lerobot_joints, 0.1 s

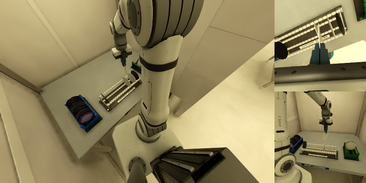R joints 5 6 114 0 60 -5, 479 -36 252, 0 0 -100, 1 -100 0, 0. Torso joints 484. Camera -14 117 682, 48 -25 -84, -46 -89 0
{"j1.pos": 4.9, "j2.pos": 6.3, "j3.pos": 113.9, "j4.pos": -0.2, "j5.pos": 59.9, "j6.pos": -5.3, "grip.pos": 0, "t1.pos": 484.3}

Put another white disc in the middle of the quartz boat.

{"j1.pos": -1.4, "j2.pos": 3.8, "j3.pos": 119.8, "j4.pos": 0.1, "j5.pos": 56.4, "j6.pos": -13.4, "grip.pos": 0, "t1.pos": 484.3}
